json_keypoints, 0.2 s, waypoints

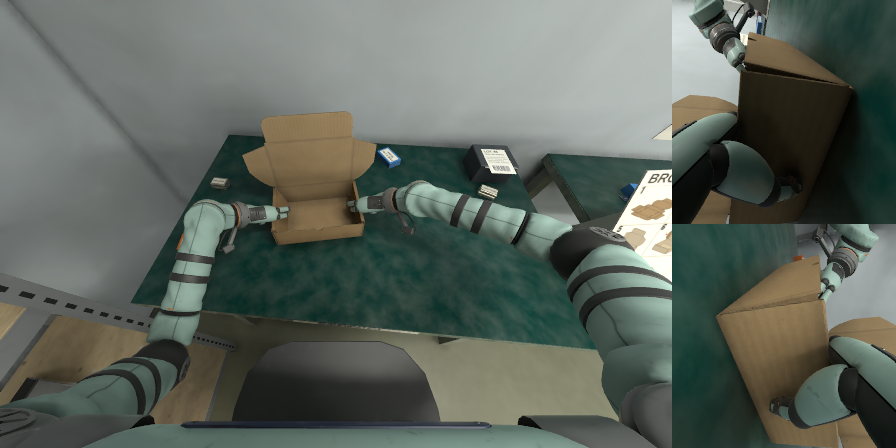R 550 -68 806, 53 20 -83, -9 98 18, 3, tips 9 38 103, 17 53 105, 3 55 106. L 523 177 805, 57 -8 -82, -14 97 -19, 19, tips 11 -34 104, 16 -66 105, 3 -65 105. Base. Head 0 49. Camera 135 1 1346, 55 0 -83, 0 -100 0
{"right": {"points": [486.9, -91.5, 905.4, 551.3, -79.0, 804.2, 549.2, -56.1, 808.4], "thumb": [9.4, 38.5, 102.7], "index": [16.7, 53.4, 104.6], "middle": [3.4, 55.4, 105.6]}, "left": {"points": [454.5, 186.2, 903.4, 520.4, 195.6, 801.6, 525.7, 157.8, 809.0], "thumb": [10.9, -34.1, 103.8], "index": [16.4, -66.0, 104.9], "middle": [2.5, -65.3, 104.8]}, "base": [0.0, 0.0, 0.000], "head": [0.001, 0.849]}

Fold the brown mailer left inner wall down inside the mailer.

{"right": {"points": [486.3, -92.5, 899.6, 552.4, -77.9, 800.1, 550.4, -58.3, 803.6], "thumb": [16.6, 65.4, 85.9], "index": [16.6, 35.9, 97.5], "middle": [3.7, 43.8, 101.1]}, "left": {"points": [457.4, 172.5, 899.6, 523.3, 186.3, 799.6, 526.4, 162.6, 801.2], "thumb": [16.9, -63.2, 87.8], "index": [17.4, -49.0, 101.9], "middle": [3.5, -55.3, 101.8]}, "base": [0.0, -0.1, 0.000]}
